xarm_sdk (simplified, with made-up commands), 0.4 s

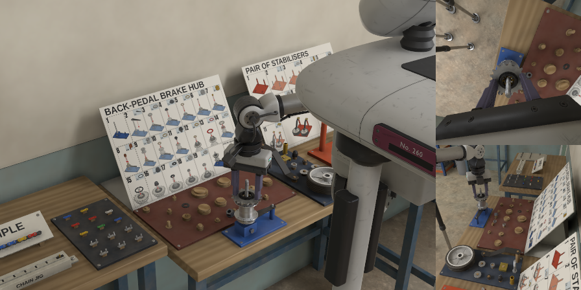R 605 10 123, 0 0 -100, 82 58 0, 47. Camera -442 791 948, 74 -49 -47, -55 -84 1
arm.set_servo_cartesian([605.2, 10.4, 123.1, -179.8, 0.0, 125.2])
arm.set_gripper_position(366)

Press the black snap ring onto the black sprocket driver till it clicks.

arm.set_servo_cartesian([605.0, 10.5, 123.1, -179.8, 0.0, 125.2])
arm.set_gripper_position(273)
